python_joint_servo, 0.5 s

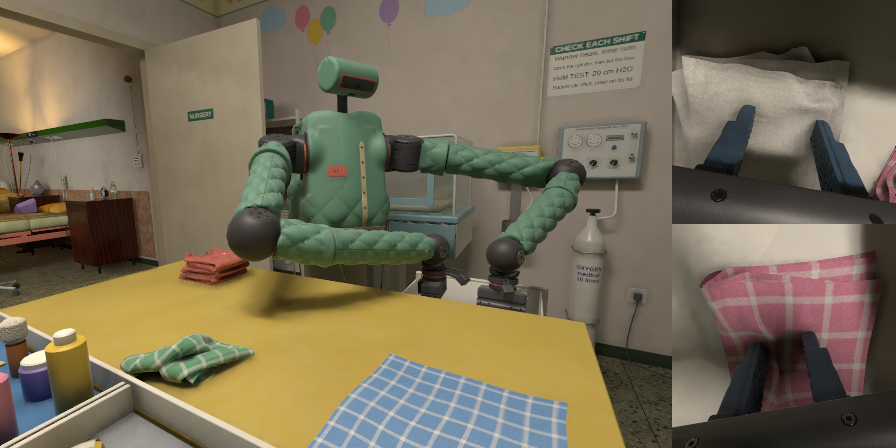R joints 70 12 -104 114 62 -80 57, 483 169 711, 3 4 -100, 76 -65 0, 31. L joints 74 61 -104 120 64 -62 22, 615 276 713, 10 -10 -99, -70 -72 0, 48. Torso joints 652. Base. Camera 1330 -298 1143, -97 20 -16, 21 98 -2
right.servo_j([1.226, 0.218, -1.823, 1.989, 1.077, -1.397, 0.996])
right.gripper.move(0.031)
left.servo_j([1.289, 1.058, -1.823, 2.090, 1.121, -1.086, 0.376])
left.gripper.move(0.048)
torso.move(0.652)
base.move(0.000, 0.000, 0.000)

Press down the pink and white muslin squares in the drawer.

right.servo_j([1.235, 0.242, -1.825, 1.981, 1.079, -1.384, 0.946])
left.servo_j([1.287, 1.017, -1.816, 2.062, 1.129, -1.083, 0.347])
